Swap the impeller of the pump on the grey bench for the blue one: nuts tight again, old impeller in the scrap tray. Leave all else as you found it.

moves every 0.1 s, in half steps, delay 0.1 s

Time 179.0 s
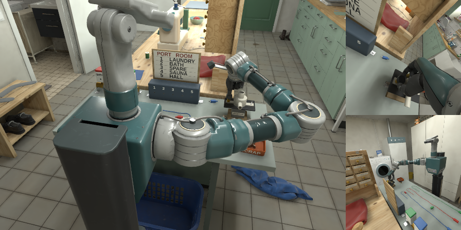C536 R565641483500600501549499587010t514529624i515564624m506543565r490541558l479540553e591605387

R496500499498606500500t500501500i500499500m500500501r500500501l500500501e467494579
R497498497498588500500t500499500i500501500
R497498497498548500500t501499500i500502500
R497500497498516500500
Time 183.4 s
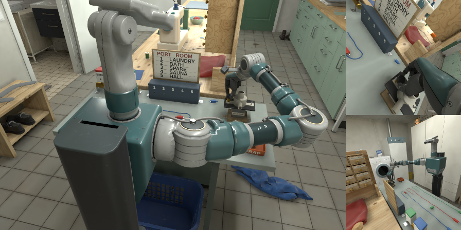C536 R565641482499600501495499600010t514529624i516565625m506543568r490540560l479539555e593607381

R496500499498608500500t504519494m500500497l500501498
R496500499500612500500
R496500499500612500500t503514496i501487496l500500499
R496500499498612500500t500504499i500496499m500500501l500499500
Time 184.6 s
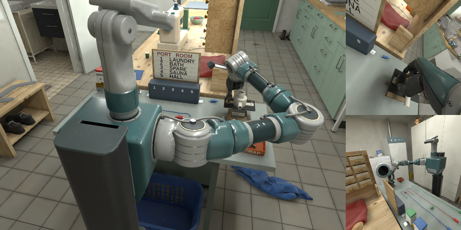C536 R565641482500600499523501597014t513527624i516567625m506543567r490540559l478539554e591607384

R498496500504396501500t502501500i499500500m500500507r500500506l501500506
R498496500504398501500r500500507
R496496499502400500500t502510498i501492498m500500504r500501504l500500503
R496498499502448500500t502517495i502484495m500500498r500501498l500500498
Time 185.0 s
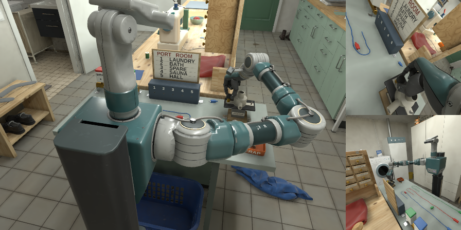C536 R565641482500600500445500584012t515528624i516567625m506543573r490540565l479539559e591609384

R496498499502524500500t502520494i503481494r500500497e505492487
R497498497500580500500t501520494m500500497r500500497l501501497
R499498498500596500500m500500497r500500497
R498500500500598500500m500500497l501501498
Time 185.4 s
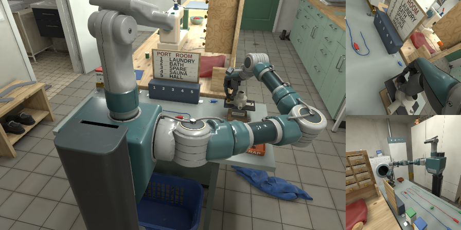C536 R565641482500600500478500598009t514529624i517565625m506543569r490540561l479540556e593607381

R498500500500602500500m500500497r500500497l500500498
R498500500500604500500t503519494m500500497l500500498
R496500499498608500500m500500497r500501497l500500498
R496500499498610500500t503515496i501487496e472496574
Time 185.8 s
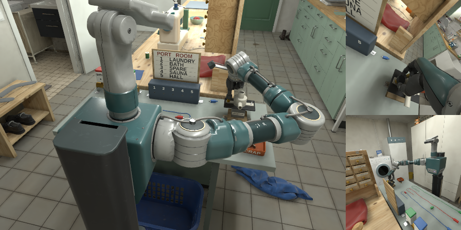C536 R565641482499600501548500588010t515529624i517565625m506543565r491541558l479540553e591607387

R496500499498612500500t501505499i500495499m500500501r500500501l500500501
R496500499498598500500t500499500i500501500m500500502
R496500499498524500500t500499500
R499500498500444498500i501501500e523494454
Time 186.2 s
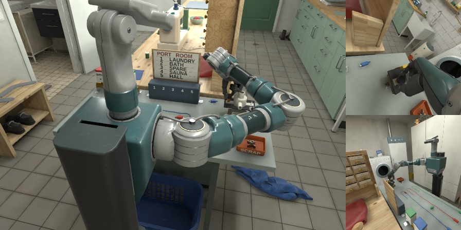C536 R565641483500600501589500545012t514528624i516566625m506543566r491541559l479540554e585606399

R502498492500400498500
R501496494500390500500
R498498500500390500500i500499500
R496498501502392500500
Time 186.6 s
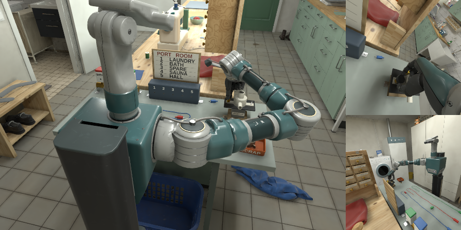C536 R565641482500600500533500594013t515527624i517567625m506543567r491541559l479540554e591606384

R496498501502396500500
R498496500502398500500i498501500m500500503r500500502l500499502e503504488
R498496500504400501500t501505499i499498499m500500507r499500506l500499505
R496498499504400501500t501513497i500490497m500500504r499500504l500500503
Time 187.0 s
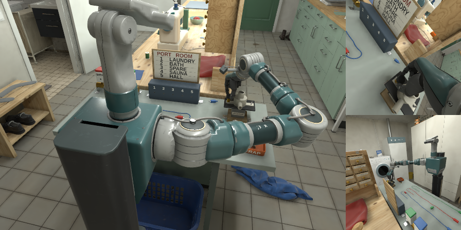C536 R565641482501600500471500596013t515527624i516567625m506543568r491540561l478539555e592607381

R496498499502434500500t502520494i502482495m500501499r499501499l500501499
R496498499500508500500t501520494i502482495m500500497r500500497l501501497
R496498499500572500500m500500497r500500497
R499500498500598500500t501521493m500500497r500501497l501501498e512482468
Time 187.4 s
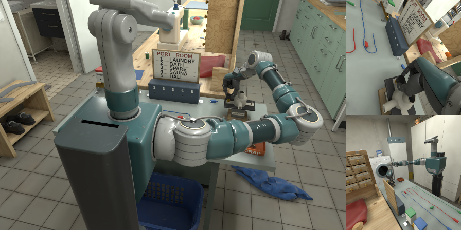C536 R565641482500600500459500591010t514529624i516565625m507543569r490541561l479540555e592608382

R498500500500600500500m500500497r500501497l500501498
R498500500500602500500t504520493m500500497l500500498
R498500500500604500500i503483494m500500497r500501497l500500498
R498500500500606502500
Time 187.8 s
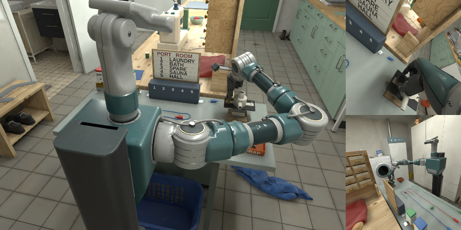C536 R565641482500600501528499596009t514530624i516565625m507543565r490542558l478541553e592605383

R498500500498606501500t502513497i502489497r500500499
R496500499498606500500t500503499i499498499m500500501r500499501l500500501
R496500499498594500500t500499500i499501500
R497500497498558500500i499502500r500500501
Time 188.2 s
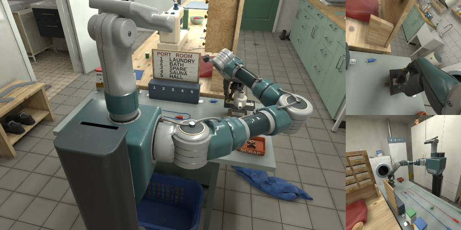C536 R565641483500600502584500554012t513528624i515566624m507543565r490541558l478541553e586605397

Rt501499500i500502500m500500501
Rt501500500i500501500
hold
R496500499500488500500
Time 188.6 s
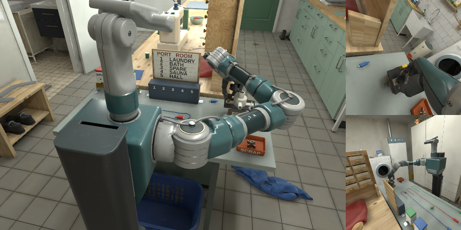C536 R565641482500600501589500546014t514527624i515567625m507543565r490541558l478541553e585605399

R496500499500450500500i500499500
R499500498500416498500
R501498496502398499500
R499496498502394500500i500499500e527500428
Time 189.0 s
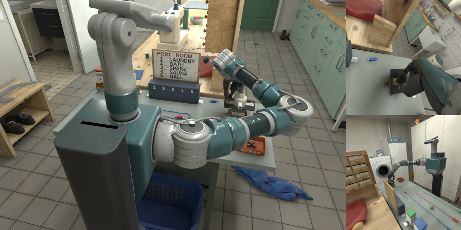C536 R565641482500600500557500582013t514527624i515567625m507543565r490541558l478541553e590606389

R496496499502394500500
R496496501502394500500
R496498501502396500500i500498500
R498496500504398501500t501503500i500502500m500500509r500499508l501498507
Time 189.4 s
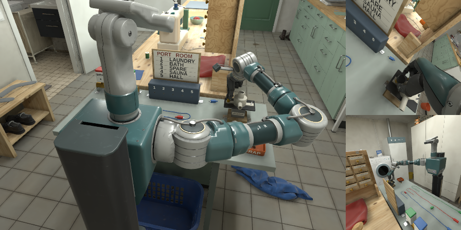C536 R565641482500600500487501599013t514527624i515567625m507543565r490541558l478541553e593607381

R496496499504400501500t501505499i500497499m500500508l501498506
R496496499504412501500t502513497i502489497m500501504r500500503l501499503
R496498499502478500500t502520494i503481495m500500497r500500497l501500497e498498510
R498500500500550500500r500500497l501500497
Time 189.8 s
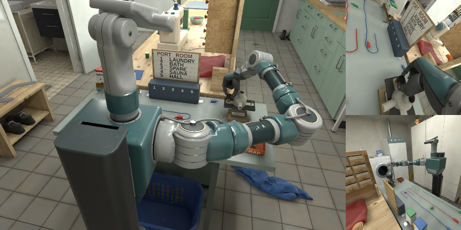C536 R565641483500600501441499581010t516528624i516564624m507543571r490541563l479539557e591609385

R497500497498590500500t501521493m500500497r500500497l501500498
R499500498498598500500m500500497r500500497l500500498
R498502500498600500500i502483494m500500497l500500498
R498500500500606500500t503519494m500500497r500501497l500500498e493508523
